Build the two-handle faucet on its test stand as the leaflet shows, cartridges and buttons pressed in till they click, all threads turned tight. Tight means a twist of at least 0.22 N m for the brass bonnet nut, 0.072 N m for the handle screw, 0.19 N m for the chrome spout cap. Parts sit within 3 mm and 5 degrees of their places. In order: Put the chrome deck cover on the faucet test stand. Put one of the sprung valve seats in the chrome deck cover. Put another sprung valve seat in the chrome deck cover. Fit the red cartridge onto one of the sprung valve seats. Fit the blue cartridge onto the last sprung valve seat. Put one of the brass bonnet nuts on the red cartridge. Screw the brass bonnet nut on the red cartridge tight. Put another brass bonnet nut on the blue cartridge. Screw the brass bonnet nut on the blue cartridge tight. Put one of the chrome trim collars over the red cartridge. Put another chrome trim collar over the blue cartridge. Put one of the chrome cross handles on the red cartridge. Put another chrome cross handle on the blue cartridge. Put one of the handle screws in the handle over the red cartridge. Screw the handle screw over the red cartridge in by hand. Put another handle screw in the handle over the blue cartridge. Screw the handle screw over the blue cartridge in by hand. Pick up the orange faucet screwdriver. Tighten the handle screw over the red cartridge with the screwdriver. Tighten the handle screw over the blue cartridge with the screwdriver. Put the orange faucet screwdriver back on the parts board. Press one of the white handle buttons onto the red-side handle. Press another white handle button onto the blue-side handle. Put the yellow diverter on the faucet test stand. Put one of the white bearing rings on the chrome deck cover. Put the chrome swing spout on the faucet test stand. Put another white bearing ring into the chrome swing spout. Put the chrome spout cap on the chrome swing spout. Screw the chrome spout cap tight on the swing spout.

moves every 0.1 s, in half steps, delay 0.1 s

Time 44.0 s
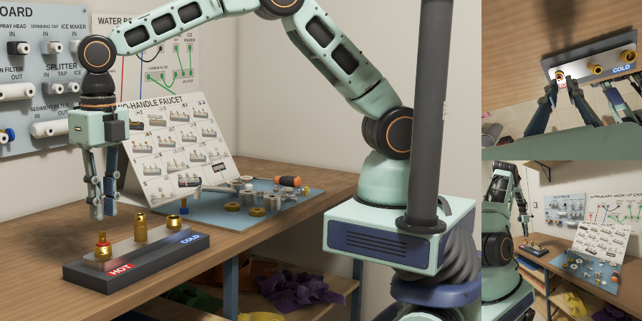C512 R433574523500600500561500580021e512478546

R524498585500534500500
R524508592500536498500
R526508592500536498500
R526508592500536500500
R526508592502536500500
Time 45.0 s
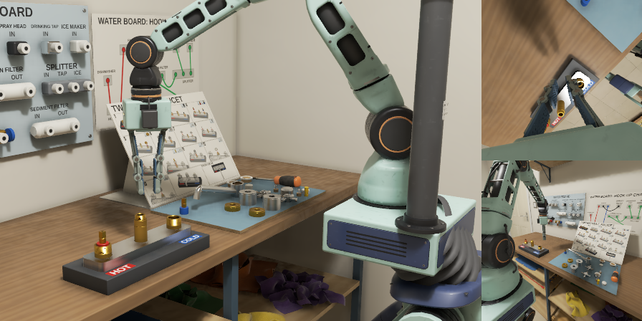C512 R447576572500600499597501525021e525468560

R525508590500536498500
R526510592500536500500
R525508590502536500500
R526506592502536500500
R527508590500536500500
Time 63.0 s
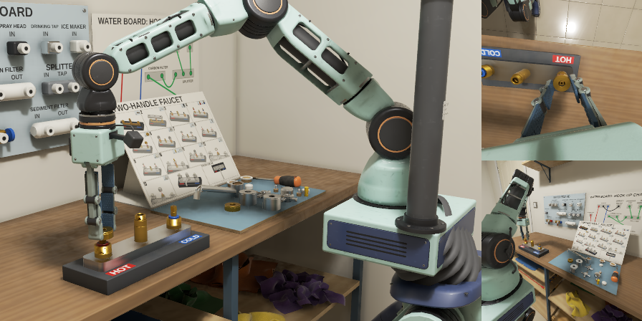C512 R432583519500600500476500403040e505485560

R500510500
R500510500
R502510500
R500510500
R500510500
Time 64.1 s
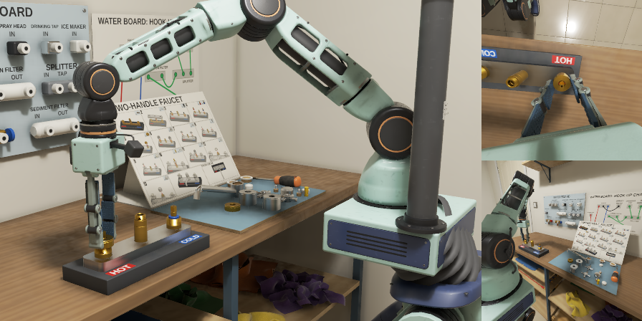C512 R432587519500600500476500403040e504487560

hold
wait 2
R500500500500546500500
R500500500500590500500
R500500500500606500500
R500502500500608500500
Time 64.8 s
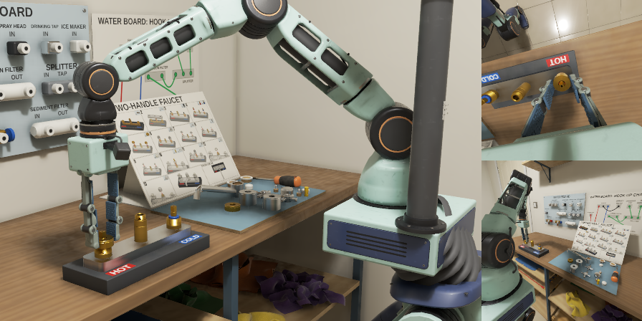C512 R432587519500600500438500422040e505486558

R500502500500608500500
R500502500500608500500
R500502500500608500500
R500502500500608498500
R500502500502608498500
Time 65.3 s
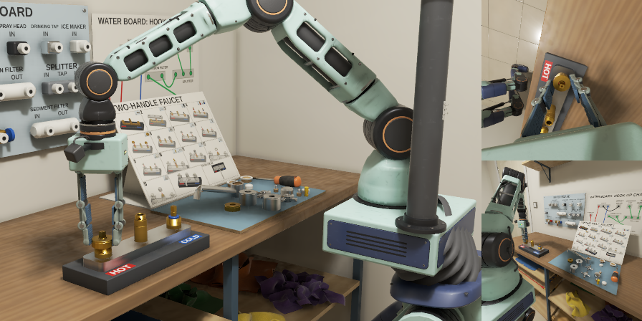C512 R432587519500600499401500512040e507483551

R500502500502608498500
R500502500500610498500
R502502502500610500500
R502502500502608500500
R502502500502608498500
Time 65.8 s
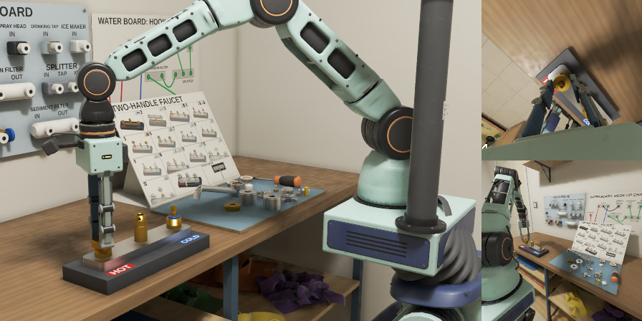C512 R432587519500600500459500591040e509482544

R502502502500606498500
R502502502502606500500
R502502500502606500500
R502502500502610500500
R502502500502610498500
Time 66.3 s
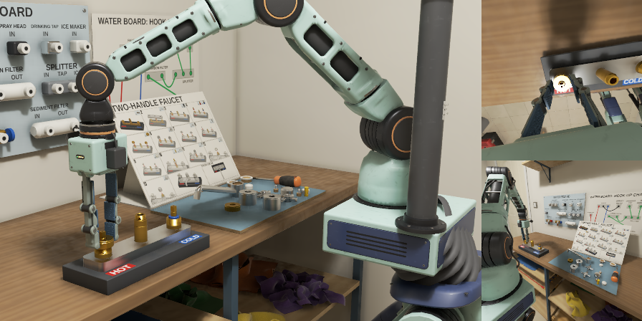C512 R432587519500600499555501583040e511482537

R502502502500608498500
R502502502500608498500
R502502500502608498500
R502502500502608498500
R502502500502608498500
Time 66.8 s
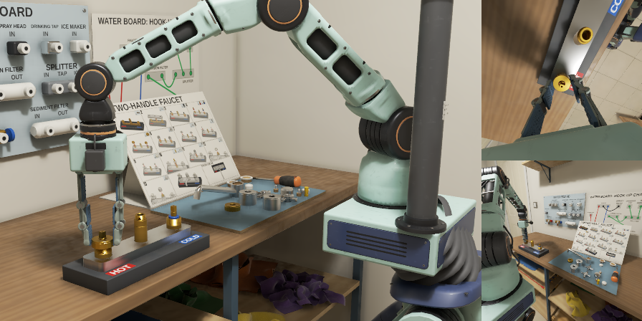C512 R432587519500600499600500496040e512483530

R502502500502608498500e504512464
R502502502502600498500
R500502502500562498500
hold
R500502502500504500500
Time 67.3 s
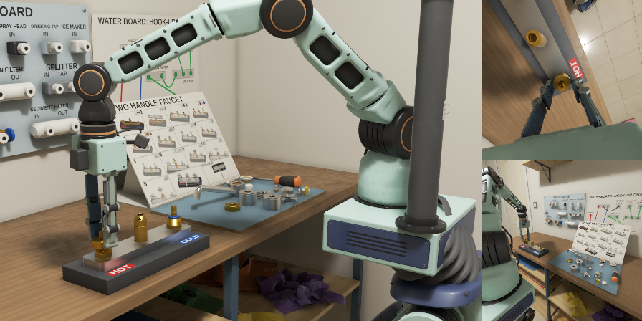C512 R432587519500600500568500426040e514485523

hold
hold
R500502500500454498510
R500502500500408498508
R500502500500392500500
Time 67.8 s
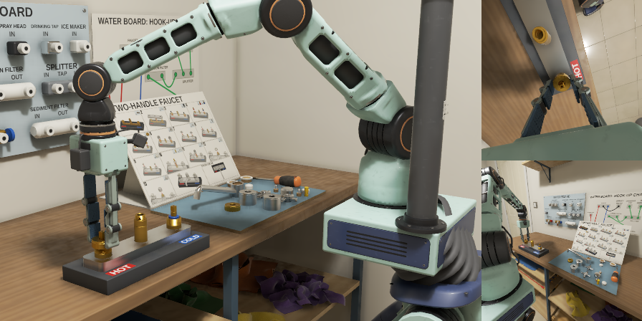C512 R432587519501600500582500443043e513485523

R498498498498390500500
R498498498498392500500
R498500500498394500500
R500500500500392500500
R500500500500392500500
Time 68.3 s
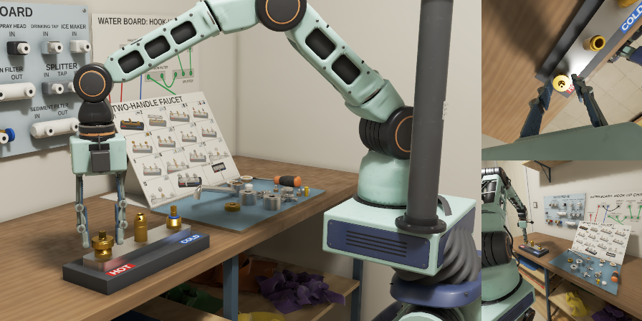C512 R432587519501600500591500541048e512483531

R500500500498392500500
R500500500498392500500
R500500500498392500500
R500500500498394500500
R500498500500392500500
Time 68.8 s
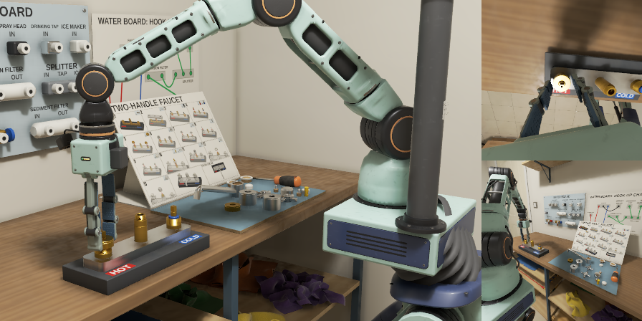C512 R432587519500600500513500599048e510482538

R500500500500392500500e497500520
R500500500498392500500
R500500500498394500500
R500500500500394500500
R502500500500392500500
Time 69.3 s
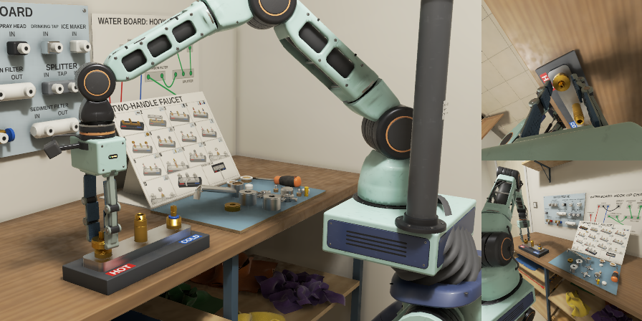C512 R432587519500600500422500563048e508482545

R500500500500392500500
R500500500498392500500
R500500500498392500500
R500500502500394500500
R500500500500394500500
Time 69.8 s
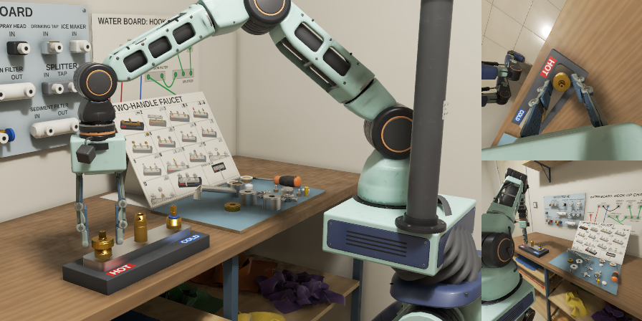C512 R432587519500600500406500467048e506484553

R500502498498392500500
R500500500498392500500
R500500500500400502460
R500500500500438502460
R500500500500486500460
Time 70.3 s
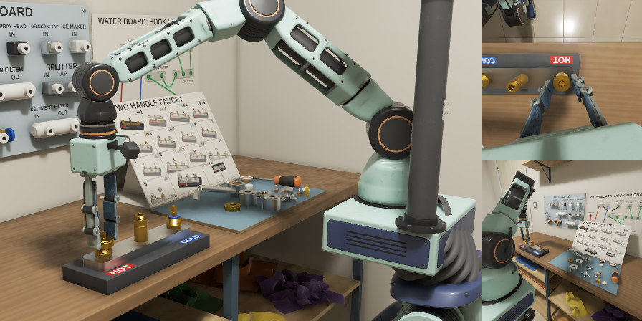C512 R432587519500600500473500404041e504487560

R500500500500544498490
R500500500500588500490
R500500500500606500490
R500500500500608500500
R500500500502608500500
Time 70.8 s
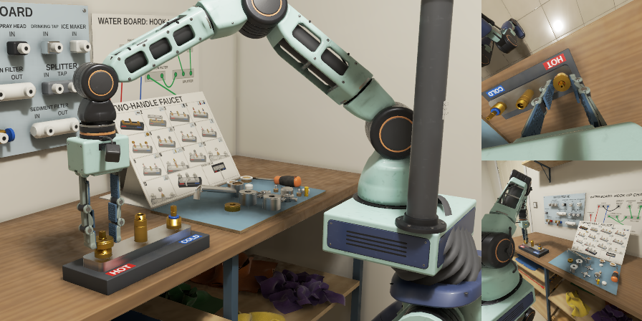C512 R432587519500600499423500437040e505486557

R500500500502608498500
R500500500502608498500
R500500500502608498500
R500500500500608498500
R500500500500608500500
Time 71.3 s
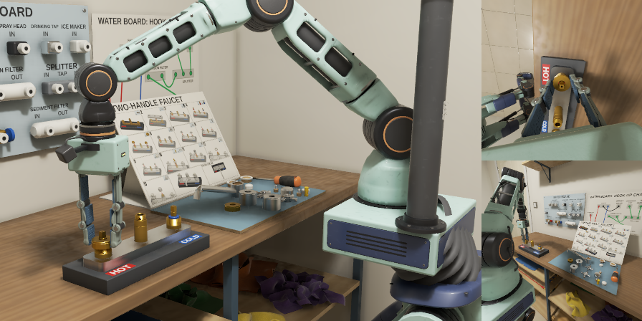C512 R432587519500600500405500532040e507483550

R500500500500608498500
R500500500500608498500
R502500500502608500500
R502500500502608500500
R500500500500608500500e508500467
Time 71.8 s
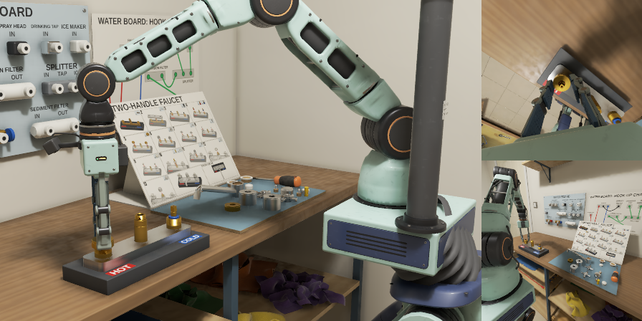C512 R432587519500600500478500598040e509482543

R500500500502608500500
R500500500502608498500
R500500500500608498500
R500500500502608500500
R500500500504608501500
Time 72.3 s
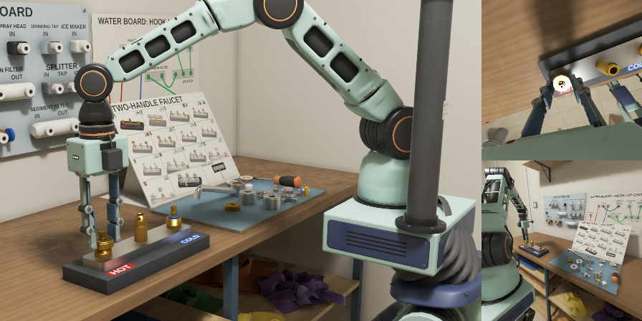C512 R432587519500600499572500570040e511483535

R500500500502606498500
R500500500500606498500
R500500500502606498500
R500500500502606498500
R500500500502608500500
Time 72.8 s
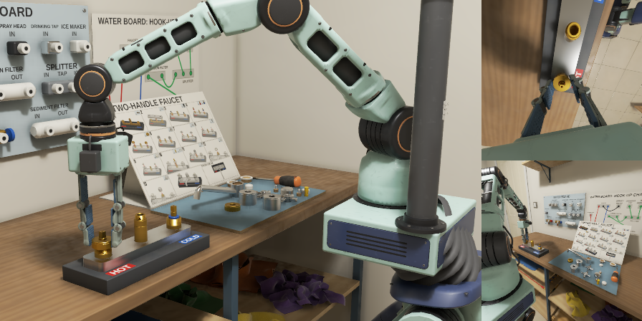C512 R432587519500600500597500476040e513483528

R500500500500602500500
R500500500500562500500
hold
hold
hold
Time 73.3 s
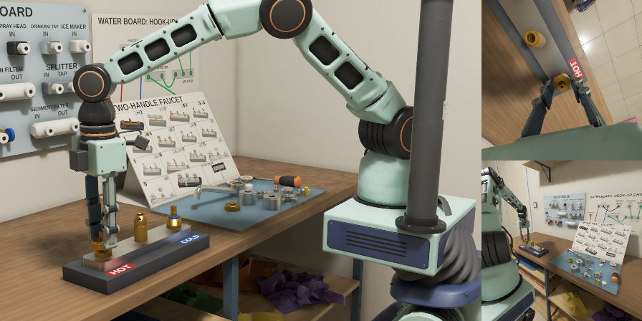C512 R432587519500600499568500426040e514485523

R500500500500456500510
R500500500500410500508
R500500500500392500500
R500500500500392500500
R500500500500390500500
